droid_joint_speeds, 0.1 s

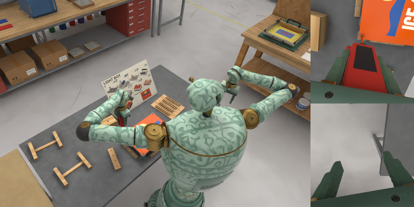R joints 131 76 -115 134 -113 111 -114, 321 -312 310, -1 1 -100, 72 69 0, 66. L joints 93 76 -95 123 -126 103 -51, 367 345 215, -1 0 -100, -91 -41 1, 42. Torso joints 394. Base. Camera -502 430 1305, 65 -22 -73, -26 -96 5

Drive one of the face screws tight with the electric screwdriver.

[0.00, 0.00, 0.00, 0.00, 0.00, 0.00, 0.00, 0.40, 0.01, 0.00, 0.01, 0.00, 0.00, 0.02, -0.01, 0.71, 0.001, 0.000, 0.000, 0.00]
